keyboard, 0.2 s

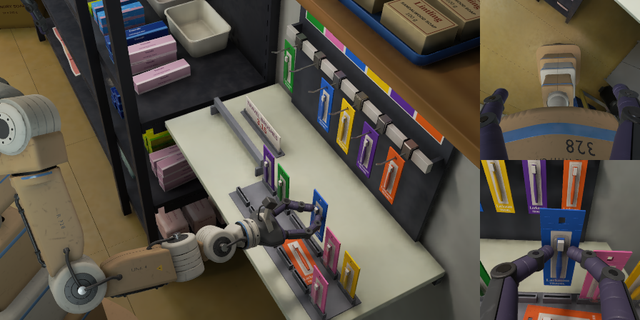R 164 978 755, 87 18 46, 46 0 -89, 15, tips 0 -16 146, 0 16 147. L -471 687 1048, 0 100 0, 89 0 -45, 126, tips 0 75 146, 0 -74 147. Base. Camera 1124, 1 73 68, 100 -1 0

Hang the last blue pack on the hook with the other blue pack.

R> d8 r42 w6 x15
